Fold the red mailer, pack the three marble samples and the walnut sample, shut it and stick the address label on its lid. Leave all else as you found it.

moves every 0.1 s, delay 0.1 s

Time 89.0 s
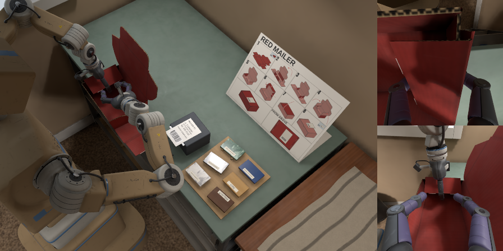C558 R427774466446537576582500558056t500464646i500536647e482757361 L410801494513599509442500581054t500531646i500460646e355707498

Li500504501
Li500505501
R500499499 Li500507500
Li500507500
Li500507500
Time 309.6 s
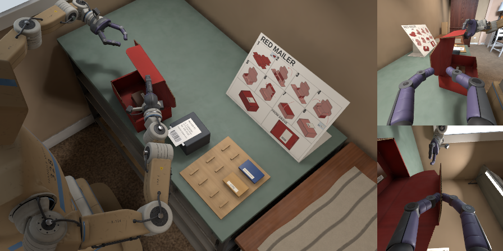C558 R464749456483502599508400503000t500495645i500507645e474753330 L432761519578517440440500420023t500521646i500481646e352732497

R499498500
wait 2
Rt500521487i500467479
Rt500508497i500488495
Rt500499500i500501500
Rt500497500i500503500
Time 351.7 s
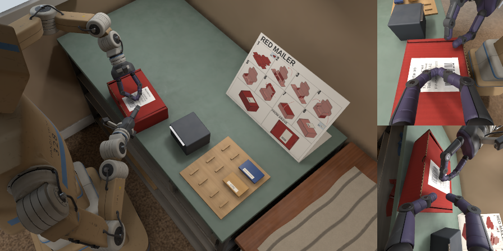C558 R450781442518541590549417528018t500485645i500519647e438773324 L446784462536572440414501449000t500502644i500493646e367725508

Rt500487502 L483502497t500484490i500528483
Rt500486502 L487502507t500490494i500520490
L490501512t500496498i500510496
Rt500486502 L493501513t500501500i500502500
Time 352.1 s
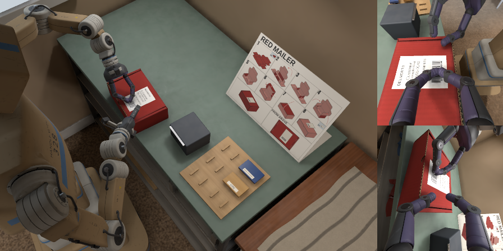C558 R450781442518541590549417528020t500483645i500519647e438773324 L440784461536571440414501449000t500503644i500493646e361726510

L503501513t500489494i500518491
L514501513t500477485i500533477
Rt500487502 L520500513t500470479i500540468
L522500512t500471480
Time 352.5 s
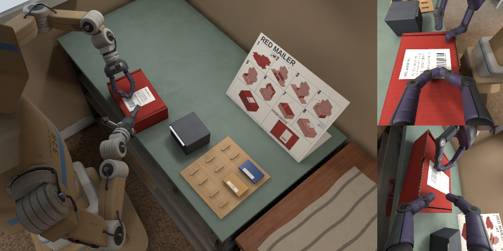C558 R450781442518541590549417528022t500482645i500519647e438773324 L442784467536571440414500449000t500505645i500494645e363725510

Rt500486503 L522500512
L521500512
L522500512t500471481
Rt500487502 L521500510
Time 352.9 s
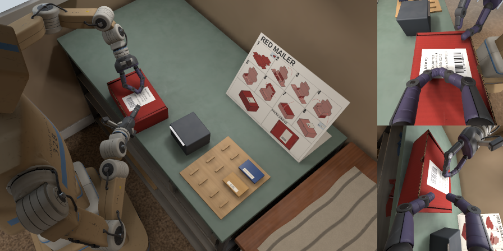C558 R450780442518541590549417528023t500480646i500519647e438773324 L451784472535571439414500450000t500504644i500495645e373723507

L517500500i500540469
L513500489t500471481
Rt500488502 L510500483
L510501481
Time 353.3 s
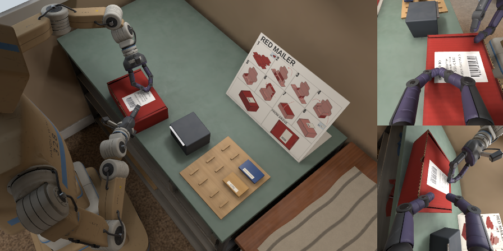C558 R450780442518541589549418528023t500480646i500519647e438773324 L459784472535572440414500449000t500504644i500494645e382721503

L509501480
L506501481
L496501482
L484501484
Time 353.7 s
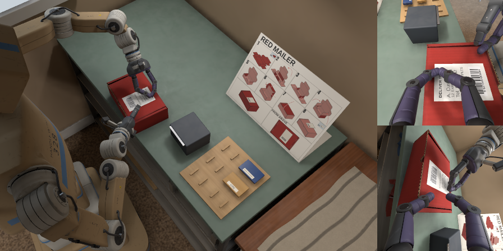C558 R450780442518541589549418528023t500480646i500519647e438773324 L462784465536572440414500449000t500503644i500494645e384722501

L477502486e479506511
L476502486e479505510
L476502486
L477502487
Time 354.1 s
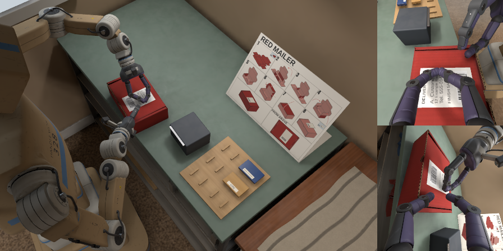C558 R450780442518541590549418528023t500480646i500519647e438774324 L455784459536572440414501449000t500503644i500494645e376725505

Rt500489502 L477502487
L478502487
L485501491
L493500496
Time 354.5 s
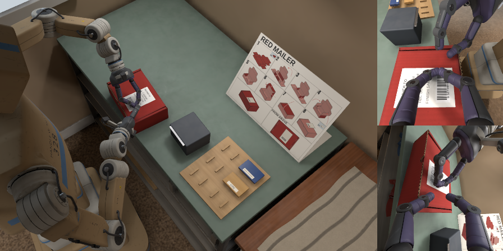C558 R450780442518541590549418528023t500480646i500519647e438774324 L445784454536572440414501449000t500503644i500494645e367728508

L498493498
L499486499
L499487499
L499494499
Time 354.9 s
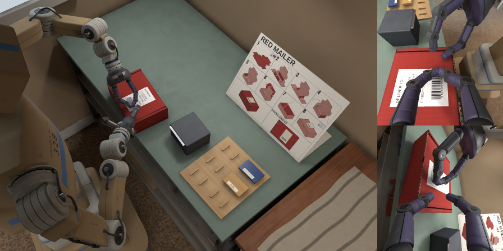C558 R450780442518541589549418528023t500480646i500519647e438774324 L444782453536572440414500449000t500503644i500494645e367727508

hold
hold
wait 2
L500499500t500477485i500534476
Rt500489501 Lt500483489i500527483
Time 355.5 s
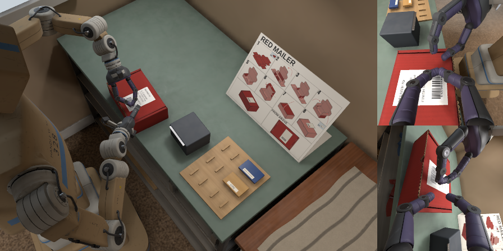C558 R450780442518541589549418528023t500480646i500519647e438774324 L444781453535572440414500449000t500503644i500494645e367726508

L500499500t500490494i500518490
Lt500496497i500508496
Rt500488502 Lt500501500i500500499
R500506498t500481502i500506500 L500498499t500501500
R500501498t500474501i500511500 L500492499t500508501i500493501
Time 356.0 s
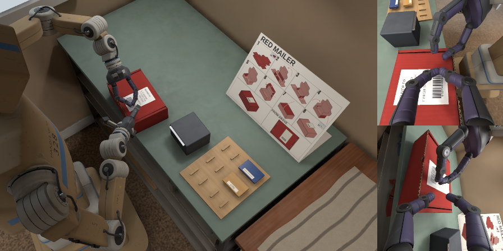C558 R450780442518541589549418528022t500481645i500519647e438774324 L445781454535572440414500449000t500506645i500492646e367726508

R502493497t500472500 L499485501t500520501i500482502
R512481492502500499500t500475499 L496481515501500499500t500526501i500476502
R523469487503500498500 L494479530502499497500t500521500
R528461486504500498500t500499500 L493479536501499497500t500510500i500489500
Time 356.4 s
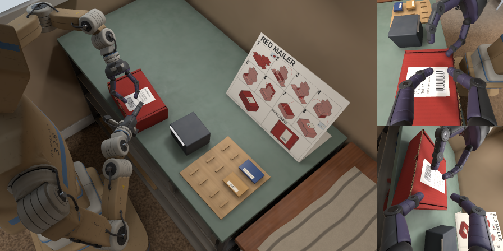C558 R455772440518539590548417527061t500452645i500530647e443772323 L443774461537572441414503448042t500530646i500472648e364722511

R529460487504500499500t500513501 L492478538501499497500i500496499
R529461487503500499500t500516501 L492479538501499497500
R528463487503500499500t500512500 L493479537501499497500t500499500i500500499
R522470489t500506500 L493478537502499497500
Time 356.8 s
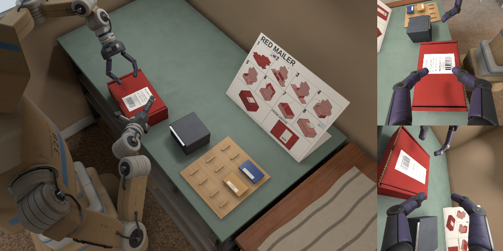C558 R466758435520535592547415523049t500465646i500530647e454766322 L441766476541571443415507447049t500533646i500468647e358717513

R515480492502500500500 L493479536502499497500t500499500i500501500
R507490496501500500500 L494485527501499498500t500499500
R502495498 L496489518501499499500t500499500i500501500e499487501
L498494508t500499500
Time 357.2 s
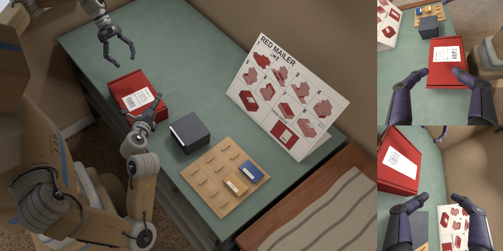C558 R472751433520533592547414521045t500469646i500530647e462760321 L438758490545570444417511446047t500532646i500469647e355712514

hold
hold
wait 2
R499499498
R498499498 L499499497
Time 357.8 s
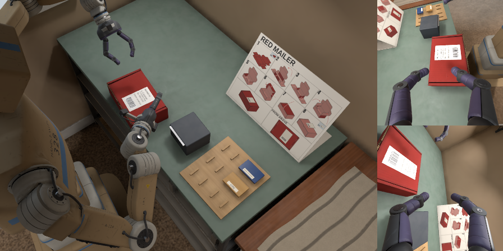C558 R472751433520533592547414521045t500469646i500530647e463760321 L438758492545570445417511446046t500531646i500469647e354709515

hold
hold
hold
hold
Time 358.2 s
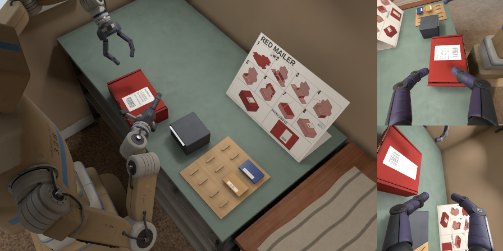C558 R472751433520533592547414521045t500469646i500530647e462760321 L438758491545570445417511446046t500531646i500469647e354709515

hold
hold
hold
hold
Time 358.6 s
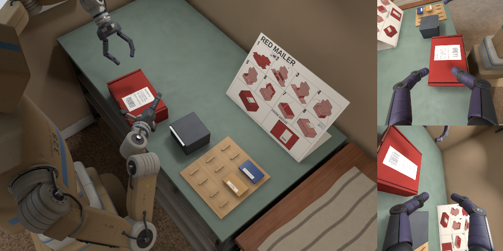C558 R472751433520533592547414521045t500469646i500530647e462760321 L438758491545570445417511446046t500531646i500469647e354709515

hold
hold
hold
hold
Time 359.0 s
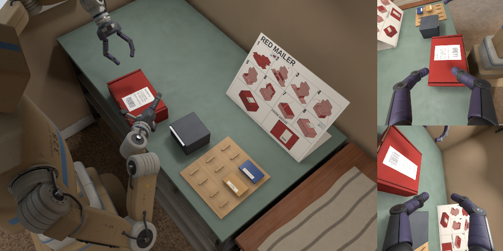C558 R472751433520533592547414521045t500469646i500530647e462760321 L438758491545570445417511446046t500531646i500469647e354709515

done
